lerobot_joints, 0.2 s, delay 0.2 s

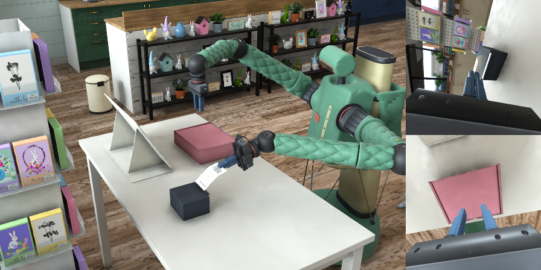R joints 124 10 -107 68 -55 93 40, 847 90 211, 0 0 -100, 25 -97 0, 34. L joints 127 72 -120 109 -146 48 -16, 880 543 145, 95 19 -26, -26 -5 -97, 0. Torso joints 330. Base. Camera 1307 1931 954, -23 -88 -42, -97 26 -2
{"right_j1.pos": 124.4, "right_j2.pos": 9.8, "right_j3.pos": -107.4, "right_j4.pos": 68.1, "right_j5.pos": -55.1, "right_j6.pos": 93.4, "right_j7.pos": 39.6, "right_grip.pos": 31, "left_j1.pos": 127.0, "left_j2.pos": 71.9, "left_j3.pos": -119.8, "left_j4.pos": 108.6, "left_j5.pos": -146.3, "left_j6.pos": 48.1, "left_j7.pos": -16.5, "left_grip.pos": 0, "t1.pos": 330.0, "forward.pos": 0.0, "left.pos": 0.0, "turn_left.pos": 0.0}

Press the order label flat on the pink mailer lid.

{"right_j1.pos": 124.3, "right_j2.pos": 9.8, "right_j3.pos": -107.4, "right_j4.pos": 67.9, "right_j5.pos": -55.1, "right_j6.pos": 93.4, "right_j7.pos": 39.4, "right_grip.pos": 31, "left_j1.pos": 129.8, "left_j2.pos": 68.3, "left_j3.pos": -118.9, "left_j4.pos": 114.8, "left_j5.pos": -143.8, "left_j6.pos": 57.5, "left_j7.pos": -13.0, "left_grip.pos": 0, "t1.pos": 329.3, "forward.pos": 0.0, "left.pos": 0.0, "turn_left.pos": 0.0}
